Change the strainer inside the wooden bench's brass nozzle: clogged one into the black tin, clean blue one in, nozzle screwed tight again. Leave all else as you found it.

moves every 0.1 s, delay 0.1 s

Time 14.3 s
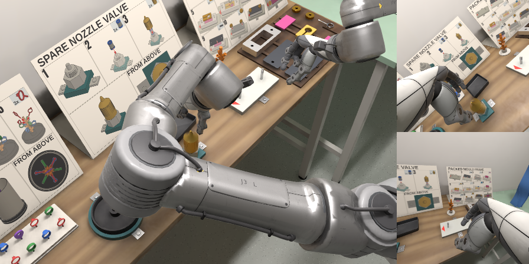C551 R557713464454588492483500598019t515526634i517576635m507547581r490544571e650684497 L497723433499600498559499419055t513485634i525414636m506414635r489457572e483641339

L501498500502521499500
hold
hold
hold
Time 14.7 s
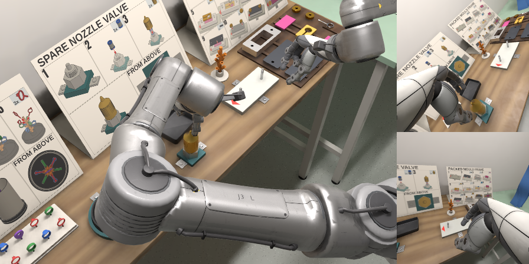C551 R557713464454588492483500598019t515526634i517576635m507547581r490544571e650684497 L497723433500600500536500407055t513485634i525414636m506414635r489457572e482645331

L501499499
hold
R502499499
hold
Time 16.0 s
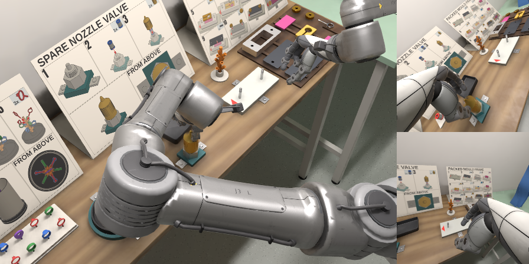C551 R557713464454588492483500598019t515526634i517576635m507547581r490544571e649684497 L497735434500600500536500407042t514476634i525419635m506418635r489457570e481647334

L502522499
L501518499
L502510500
L502503500
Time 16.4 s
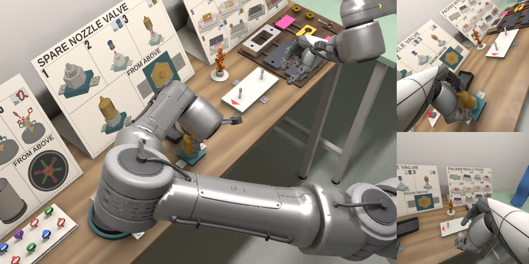C551 R557713464454588492483500598019t515526634i517576635m507547581r490544571e649684497 L497744434500600500536500407047t513481634i525417636m506418635r489457571e480651338

hold
L501499499
Lt500498500i500502500m500501500
Lt501495500i500505500m500505500
Lt501495500i500505500
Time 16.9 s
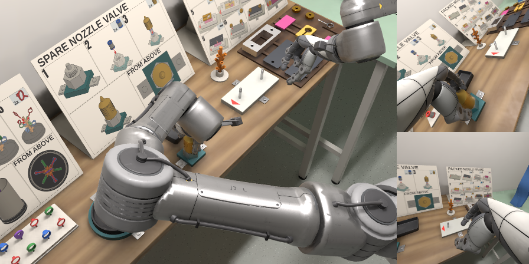C551 R557713464454588492483500598019t515526634i517576635m507547581r490544571e649684497 L497744434500600500536500407045t514480634i525418636m506418635r489457571e479651339

Lt501495500i500505500m500504500
Lt501496500i500505500m500504500
Lt501496500i500505500m500504500
Lt500501500i500506500m501504500
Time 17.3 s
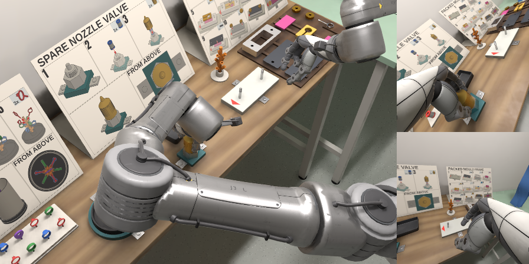C551 R557713464454588492483500598019t515526634i517576635m507547581r490544571e649684497 L497744434500600500536500407034t514475634i525425636m506424635r489457571e479651339

Lt500498500i500501500m501500500
Lt502482495i499508497m500507497r500500498
Lt504465488i498515495m499514494r500500497
L502499499500499500500t506456480i497522492m499520491r500500497
L501498500500493500500t505460484i497520494m499519493r500500497
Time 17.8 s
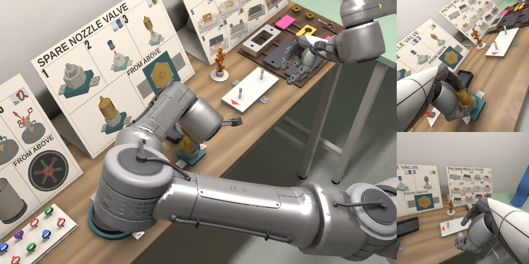C551 R557713464454588492483500598019t515526634i517576635m507547581r490544571e649684497 L497744434500600500536500407029t515472634i526427635m507426635r489456569e479651339

L501498500500484500500t505460483i497521493m499520492r500500497
L501498500500474501500t505458482i497522493m499521492r500500497e501498523
L501498500500464501500t505459481m499522491r500500497
L500498500500455500500t505459482r500499497
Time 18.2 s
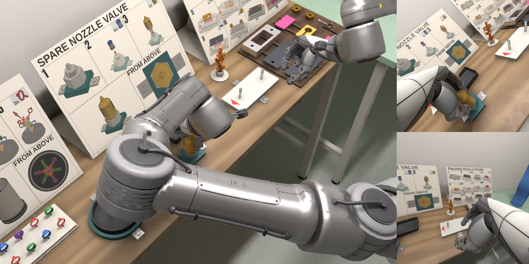C551 R557713464454588492483500598019t515526634i517576635m507547581r490544571e650684497 L498744434500600500560500420028t515471634i526428635m507425635r489456566e479651343

L500499499500447500500t505459482r500499497e507501554
L501499499499444501500t504462484i497519493m499520492r500499497
L501499499499443501500t504460483i497520493
L501499498499443500500t505459482i497521493m499522491r500499498
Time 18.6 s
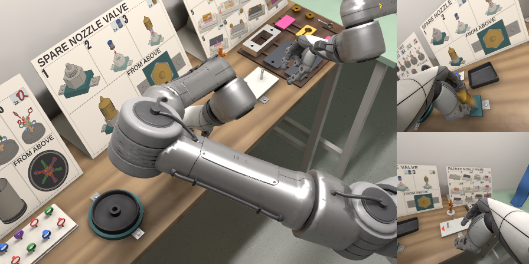C551 R557713464454588492483500598019t515526634i517576635m507547581r490544571e649684497 L497744434500600501600500492028t515471634i526428635m507425635r489455561e483652367

L502499497499444500500t505459482r500498499e511513541
L502499497499444500500t505459482
L503499497499444500500t505459482
R502498498 L503499497499444499500t505459482i496521492e508511523
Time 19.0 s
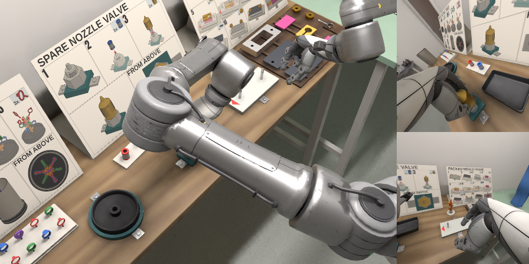C551 R557713464454588492483500598019t515526634i517576635m507547581r490544571e649684497 L497744434500600500581500559028t515471634i526428635m507425635r489453560e486656378

L503499497500444499500t505459482
L504499497500444500500t505459482e501514508
L505499497500444499500t505459481e496518500
L505499498501445499500t505458482
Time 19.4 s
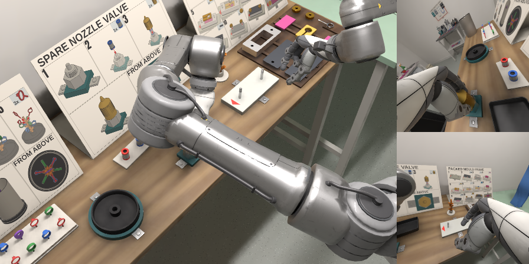C551 R557713464454588492483500598019t515526634i517576635m507547581r490544571e649684497 L496744434499600500513501599028t515472634i525428635m507426635r489453560e487661384

L505499498501444499500t505458482
L505499499501444499500t505458482
L505499500501444499500t505458481i498520493
L505499500502444499500t505458481m499520491
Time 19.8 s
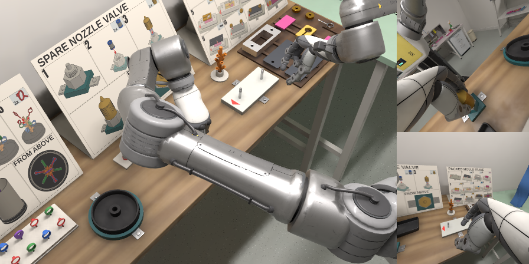C551 R557713464454588492482500598019t515526634i517576635m507547581r490544571e649684497 L496744433500600499437500578028t515472634i525429635m507426635r489453560e483668378

L505499500502444500500t505457481
L504499501502443500500t505457481
L504499501502443499500t505457481i496518493
L503499501502444499500t505457481
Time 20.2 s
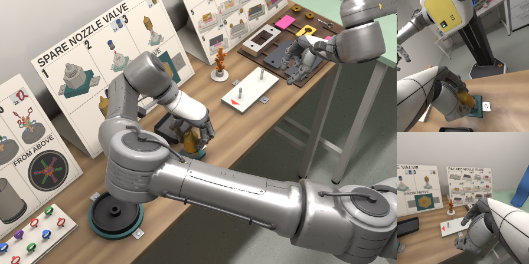C551 R557713464454588492483500598019t515526634i517576635m507547581r490544571e650684497 L497744433499600499400499509028t515473634i527430635m508427635r489453560e477670362

L503499502502444500500t505457481
L502499502502443500500t505457481e500485456
L501499502502444500500t506457481
L501498501502448500500t506457481
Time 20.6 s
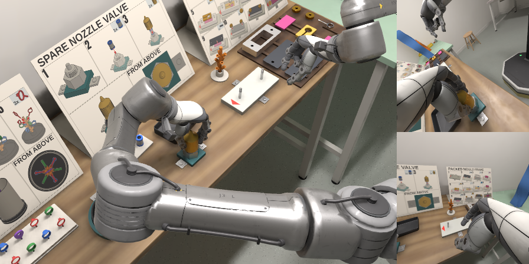C551 R557713464454588492483500598019t515526634i517576635m507547581r490544571e650684497 L497744433500600498425499434028t515473634i526430635m508427634r489453560e476666342

L501499501502453500500t506456481
L501498501502464500500t506457481
L501498500502481500500t506457481
Lt506457481
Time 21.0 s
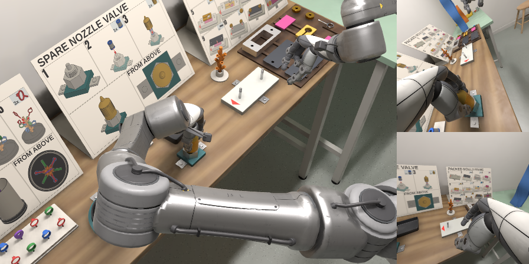C551 R557713464454588492483500598019t515526634i517576635m507547581r490544571e650684497 L498744434500600499474500403028t515473634i526430635m507427634r489453560e478655335

Lt506457481
Lt506457481
L500498500500501500500t503475492i498511497m499512496
L500498501500502500500t500498500i500501500m500502500
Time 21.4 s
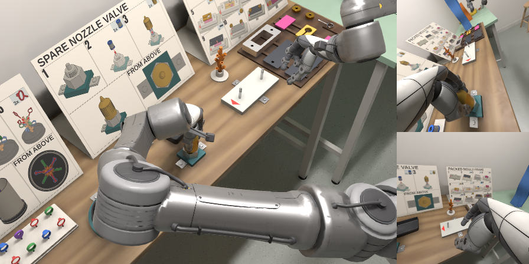C551 R557713464454588492483500598019t515526634i517576635m507547581r490544571e649684497 L498744433500600500476500403028t515472634i526429635m507426635r489453560e479654334

L500499500500503500500t500501500i500499500m500500499
L501499500501505500500m500499500
L501499500500512501500t500500499
L501499500500523501500i500499500m500499500
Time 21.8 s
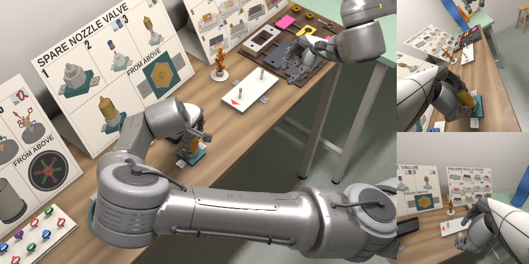C551 R557713464454588492483500598019t515526634i517576635m507547581r490544571e649684497 L497744434500600500470500405033t514475634i526427635m507425635r489453560e478655334

L501499500500535500500t500503500i500496500m500496500
L501500499500546500500t499507500i500491500m500492500r500502505
L501500500500554500500m500494500
L502499500500557499500t500503500i500496500r500501506
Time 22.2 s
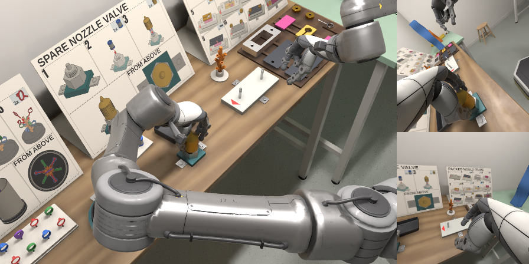C551 R557713464454588492483500598019t515526634i517576635m507547581r490544571e649684497 L497744433499600500425500434044t514480634i526421635m507419635r489455563e476664337

L502499500499558499500t500499500m500501500r500501506e502514554
L502499500499558500500r500501505
L502498500499558501500t500498500r500501504
L502498500499557502500
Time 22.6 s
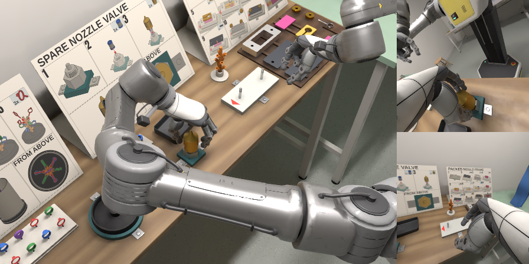C551 R557713464454588492483500598019t515526634i517576635m507547581r490544571e649684497 L497744434501600502401501511045t513481634i526419635m507419635r489456570e476670356

L501499500498557502500
L501499500498558502500e517494546
L502498500498558502500
L502497500499558502500
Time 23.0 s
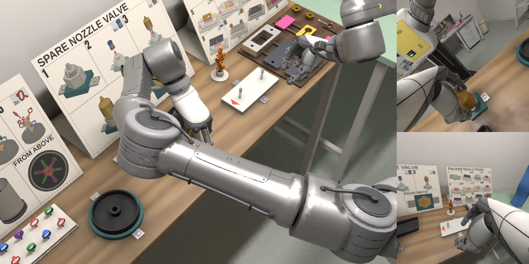C551 R557713464454588492483500598019t515526634i517576635m507547581r490544571e649684497 L497744434501600502440500580045t514480634i526419635m507419635r489456571e481670374

L501498500499557502500e516480526
L500498499499557502500e515473519
L501498499499558502500
L501498499499558502500
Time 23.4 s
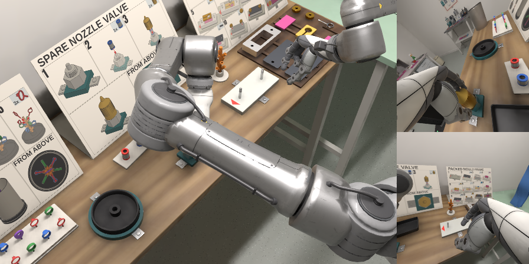C551 R557713464454588492483500598019t515526634i517576635m507547581r490544571e649684497 L497744434501600501518499598044t514480634i526419635m507419635r489456571e486662383

L501498500500558502500e504480496
L500498500500558501500
L500498499500557501500
L501498499500557501500
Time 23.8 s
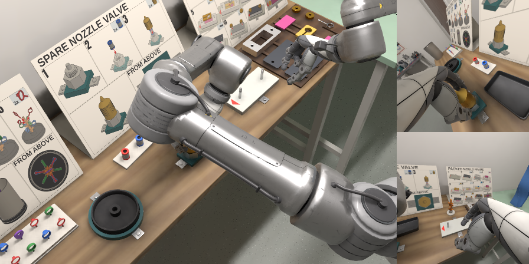C551 R557713464454588492483500598019t515526634i517576635m507547581r490544571e649684497 L497744434501600500585499553044t514480634i526419635m507419635r489456571e488654381

L501498499501557501500
L501498499501558501500
L501498499501558500500
L501498499501558500500
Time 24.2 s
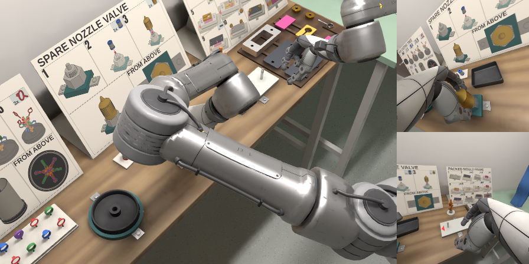C551 R557713464454588492482500598019t515526634i517576635m507547581r490544571e649684497 L498744434500600499597500474044t514480634i526419635m507419635r489456571e484649367

L500498499501556500500
L500498498501554500500e495500451
L500498499501547500500
L501497500502528499500
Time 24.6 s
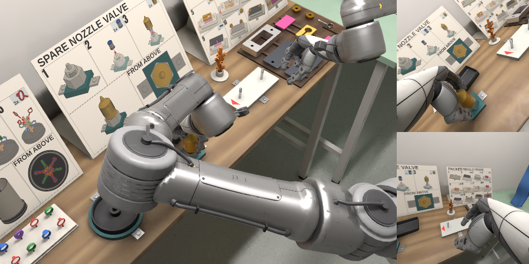C551 R557713464454588492483500598019t515526634i517576635m507547581r490544571e649684497 L497744433499600498550499413044t514480634i526419635m507419635r489456571e480649345

hold
L501499500501501499500
hold
Lt500498500i500502500m499502500
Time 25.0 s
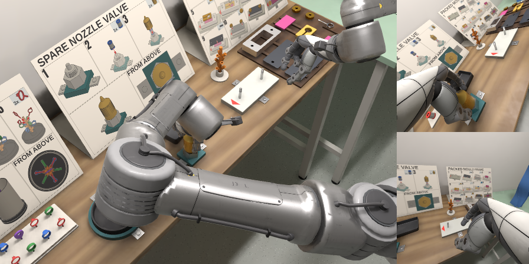C551 R557713464454588492483500598019t515526634i517576635m507547581r490544571e650684497 L497744434500600500535500406044t514480634i526419635m507419635r489456571e480649340

Lt501496500i500504500m499504500
Li500504500m500504500
Lt501496500i500504500m500504500
Lt501497500i500504500m500504500
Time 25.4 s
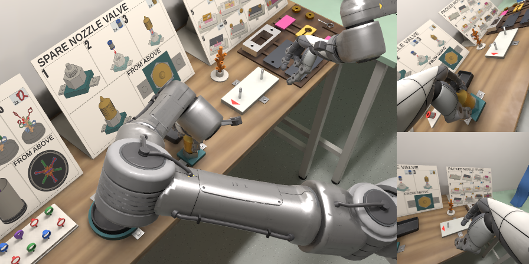C551 R557713464454588492483500598019t515526634i517576635m507547581r490544571e649684497 L497744434500600500535500406037t514476634i526423635m507423635r489456571e480649339

Lt500497500i500504500m500504500
Lt500501500i500504500m500499500
Li500504500m500499500
Li500502500
Lt501488498i499505499m500506499r500500499
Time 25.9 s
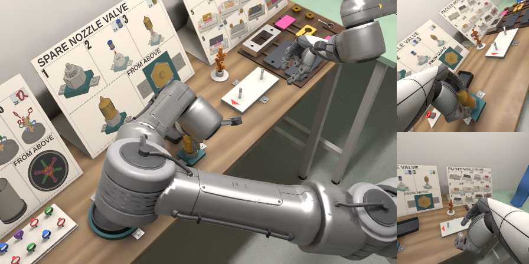C551 R557713464454588492483500598019t515526634i517576635m507547581r490544571e649684497 L497744434500600500535500406034t514476634i526428635m507424635r489456571e480649339

Lt502475494i498511497m500512496r500500497
Lt502478494i498510497
L502499499500495500500t502475493i498512497m499512496r500500497
L502499499500481500500t502472491i498514496m499514495r500500497
L502499500500466500500t502471490i498515495r500500497
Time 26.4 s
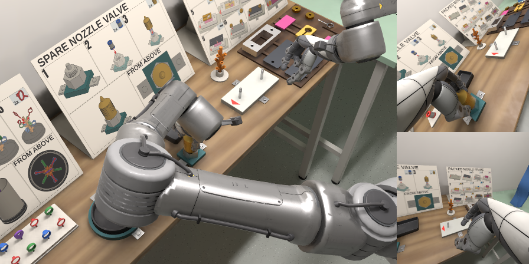C551 R557713464454588492483500598019t515526634i517576635m507547581r490544571e649684497 L497744434500600500538500407029t515473634i526428635m507426635r489456568e480649340

L502499500500453500500t503468488i497517494m500517493r500500497e503499543
L502499500500446501500t503465486i497519493m500519493r500499497
L502499500499443501500t504461483i496522492m500521491r500499497e510501561
L502499500499442501500t504460483m499521491r500499497
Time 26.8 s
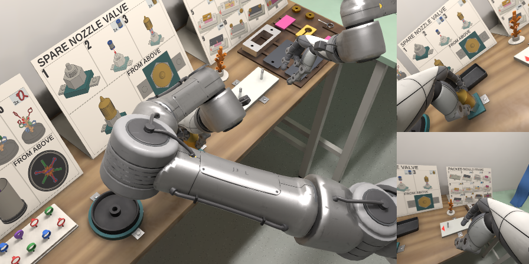C551 R557713464454588492483500598019t515526634i517576635m507547581r490544571e649684497 L497744434501600501584500445028t515471634i526428635m507426635r489456564e481649354

L502499500499442501500t504461483
L502499499499442500500t504461483r500499498e512513546
L502499498499442500500t504461483
L502499498499442500500t504461483r500498499
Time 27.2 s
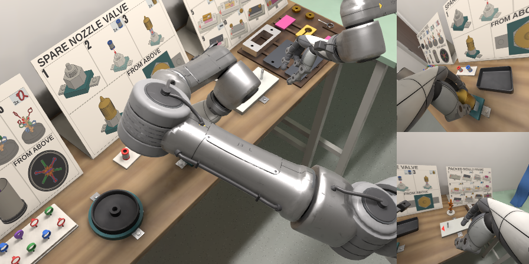C551 R557713464454588492483500598019t515526634i517576635m507547581r490544571e649684497 L497744434500600501597499525028t515471634i526428635m506426635r489455561e485652374

L502499498499442500500t503461483
L503499498500442499500t503461483e505514518
L503499498500442499500t503461483e504509513
L504499498500443500500t503461483
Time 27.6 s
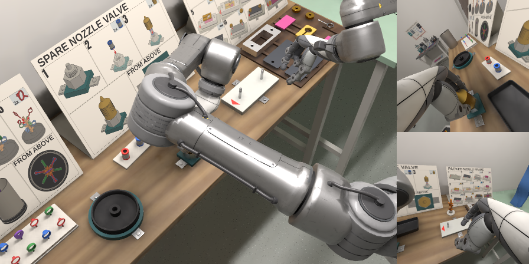C551 R557713464454588492483500598019t515526634i517576635m507547581r490544571e649684497 L497744434500600500546500589028t515471634i526428635m506426635r489453560e487658383

L504499498500443500500t503461483
L504499498501442499500t503461483m500520492
L504499499501442499500t503460482m500519492e488515481
L504499499501442499500t503460482e487511475
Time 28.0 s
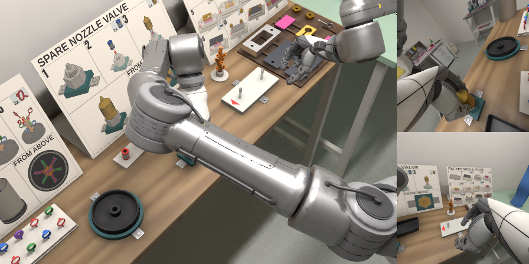C551 R557713464454588492483500598019t515526634i517576635m507547581r490544571e649684497 L496743434499600500466500594028t515472634i526428635m506427635r489453560e485664381

L504499500501442499500t503459482e485512466
L504499500501442499500t503459482
L504499500501443499500t503459482
L503499500502442499500t503459482i497520493
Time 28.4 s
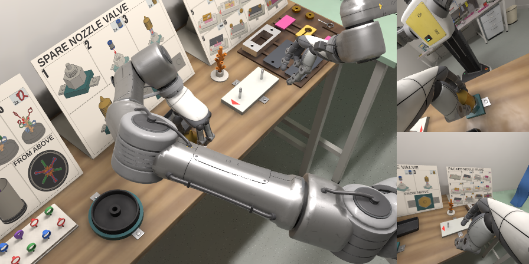C551 R557713464454588492482500598019t515526634i517576635m507547581r490544571e649684497 L497743433499600499408500539028t515473634i526429635m506427634r489453560e479667367

L503499500502442500500t503458482
L503499501502442500500t503458482
L502499501502442500500t502459482
L502499500502443500500t502458482i497519493e503481462
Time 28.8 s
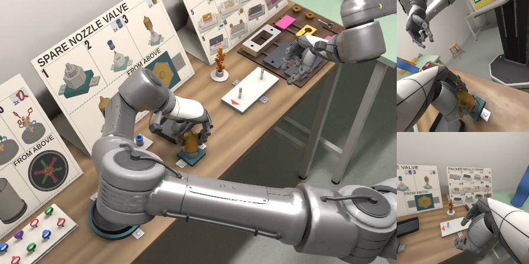C551 R557713464454588492483500598019t515526634i517576635m507547581r490544571e650684497 L497743433499600499409499458028t515473634i526430635m506428634r489453560e476665347

L502499500502447500500t502458482
L502499500502452500500t502459482
L502499500502467500500t502459482
L502499500501485500500t502459482
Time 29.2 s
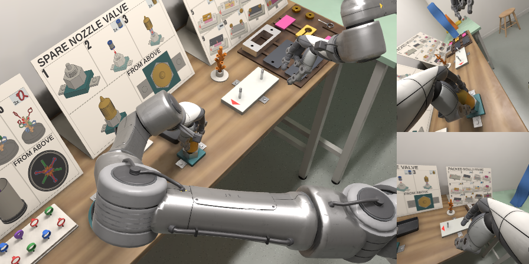C551 R557713464454588492483500598019t515526634i517576635m507547581r490544571e650684497 L497743434500600499463499407028t515473634i526430635m506427634r489453560e478655335

Lt502459482
Lt502459482
Lt501463486i497517494m500516494
L502499500501501500500t500482496i498508498m500508498
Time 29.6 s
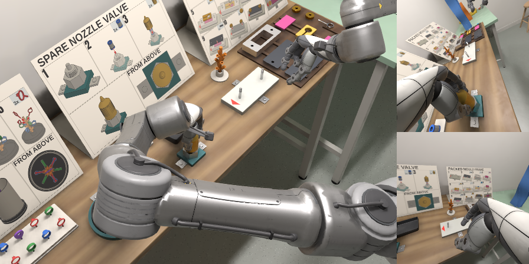C551 R557713464454588492483500598019t515526634i517576635m507547581r490544571e649684497 L497743434500600499476499403028t515472634i527429635m506427634r489453560e479651335

L502499500501502500500t500501500i499500500m500501500
L502499500500504500500i500499500m500499500
L501499499500506501500
L501499499500515500500t500499500i500499500
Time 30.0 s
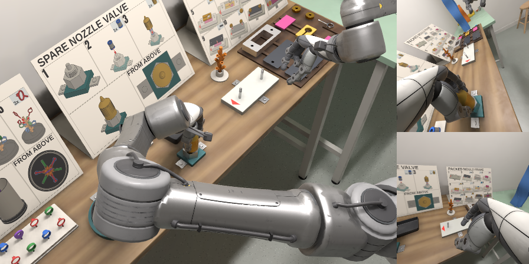C551 R557713464454588492483500598019t515526634i517576635m507547581r490544571e649684497 L497743434500600500472500404032t514475634i526428635m506426635r489453560e479653335

L501499500500526500500t500501500i500498500m500499500
L501500500500538500500t499505500i500494500m500495500r500501502
L501500500500549500500t499507500i500491500m501491500r500502505
L502500500500556500500t499505500i499494500m501493500r500501506e496521539
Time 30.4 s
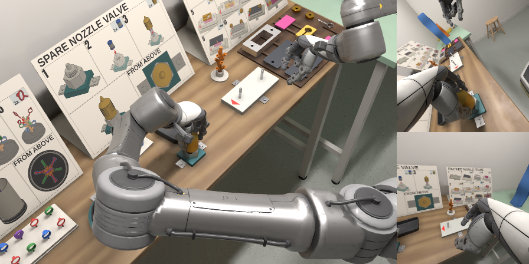C551 R557713464454588492483500598019t515526634i517576635m507547581r490544571e650684497 L497743433499600500435499424039t514478634i526423635m506422635r489454561e477660336

L502499501500558500500t500501500m501498500r500501506
L502498501499557500500r500501505
L502499500499557500500r500502504
L502499500499557501500t500499500r500501503e512503558
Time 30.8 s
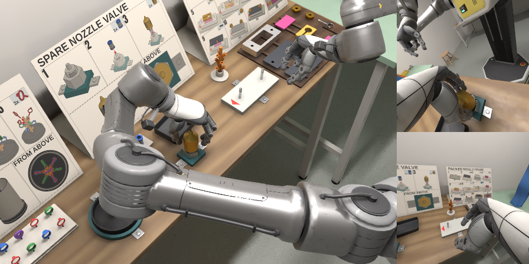C551 R557713464454588492483500598019t515526634i517576635m507547581r490544571e650684497 L497743434501600501400501496046t513481634i525419635m507418635r489455569e476668352

L501499500499558502500
L501498500499558502500r500500501
L502498500498557502500
L501498500498557502500
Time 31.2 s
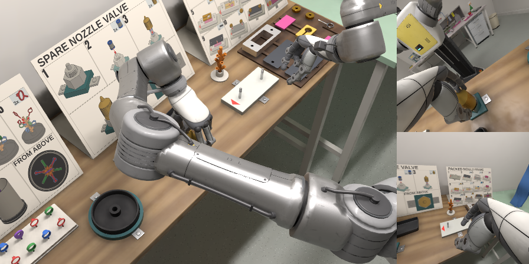C551 R557713464454588492483500598019t515526634i517576635m507547581r490544571e649684497 L497744434502600502429500571045t514480634i525419635m507418635r489456571e480668372

L501498500499558503500
L501498500500558503500e514483523
L501498500500557502500
L500498500499557502500
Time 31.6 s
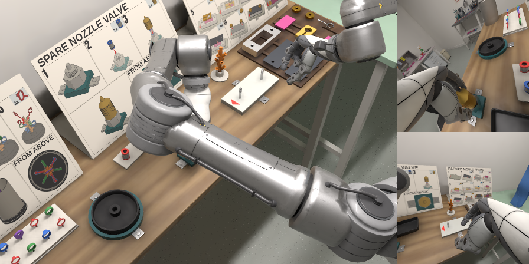C551 R557713464454588492483500598019t515526634i517576635m507547581r490544571e649684497 L498744434502600501504499600045t514480634i525419635m507418635r489456571e486664382

L500498500500558502500
L500498500500558502500e503479494
L500498500501558502500
L501498500501557502500
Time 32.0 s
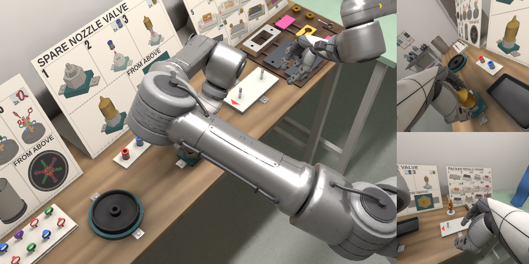C551 R557713464454588492483500598019t515526634i517576635m507547581r490544571e649684497 L497744433502600499576499565045t514480634i525419635m507418635r489456571e487656382

L500497500501557501500
L500498500501557501500
L500498499501558501500e490489456
L501498499501558501500
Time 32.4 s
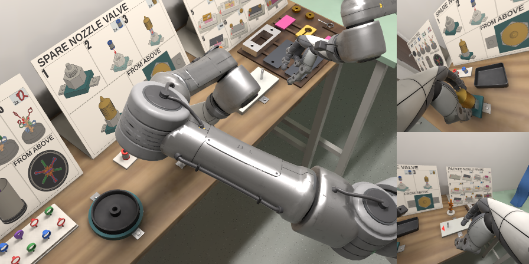C551 R557713464454588492482500598019t515526634i517576635m507547581r490544571e649684497 L497744434501600499599499489045t514480634i525419635m507419635r489456571e484650370

L501497499501558500500
L501498499501556500500
L501499499501554499500e496500454
L501498500502542499500
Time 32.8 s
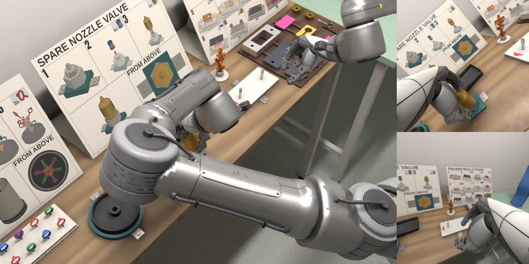C551 R557713464454588492483500598019t515526634i517576635m507547581r490544571e649684497 L497744433499600498560499420045t514480634i525419635m507419635r489456571e481648348

L500497500503521499500
hold
hold
hold
